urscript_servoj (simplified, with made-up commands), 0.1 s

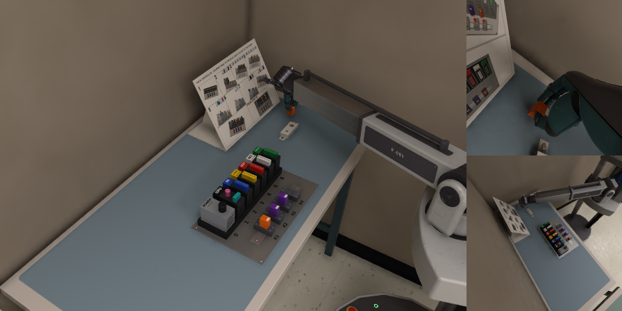R joints 44 83 309 -36 -72 77, 588 -649 46, 0 0 -100, -39 -92 0, 18, tips 15 31 121, 24 64 122, 6 64 122, -9 31 75, -17 31 67. Torso joints 698. Base. Camera 448 968 1142, 18 -74 -65, -97 -24 1
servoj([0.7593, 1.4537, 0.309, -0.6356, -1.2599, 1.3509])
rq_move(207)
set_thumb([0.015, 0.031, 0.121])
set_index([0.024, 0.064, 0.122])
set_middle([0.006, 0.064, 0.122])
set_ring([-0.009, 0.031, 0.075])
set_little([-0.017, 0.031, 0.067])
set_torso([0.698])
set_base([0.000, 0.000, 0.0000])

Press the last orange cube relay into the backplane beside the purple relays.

servoj([0.7600, 1.4672, 0.307, -0.6329, -1.2701, 1.3420])
rq_move(246)
set_thumb([0.016, 0.044, 0.117])
set_index([0.023, 0.058, 0.121])
set_middle([0.006, 0.057, 0.120])
set_ring([-0.009, 0.030, 0.071])
set_little([-0.016, 0.030, 0.063])
set_base([0.000, 0.000, -0.0001])
